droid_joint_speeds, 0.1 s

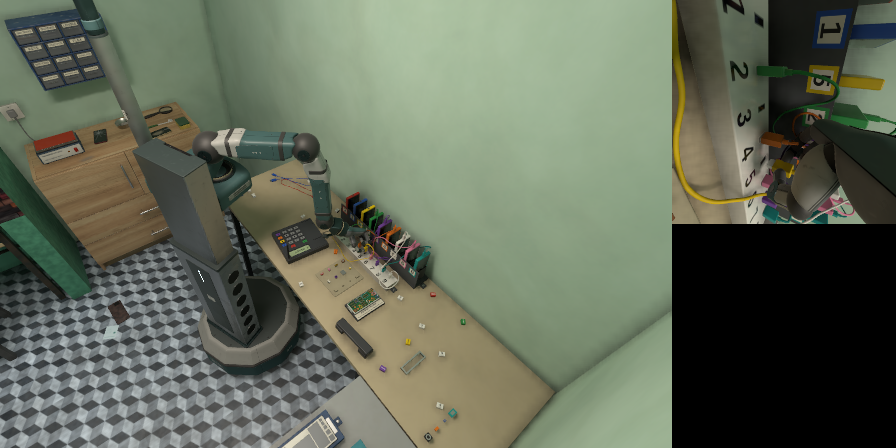R joints 63 79 97 -55 -65, 305 -536 59, -24 -74 -63, 96 -29 -2, 3, tips 19 34 107, 18 60 108, 6 45 62. Torso joints 806. Base. Camera -597 -919 1249, 59 35 -73, 53 -85 1

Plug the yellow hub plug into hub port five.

[0.00, 0.00, 0.00, 0.00, 0.00, 0.99, 0.000, 0.000, 0.000, 0.000, 0.000, 0.000, 0.000, 0.000, 0.000, 0.000, 0.000, 0.000, 0.00]
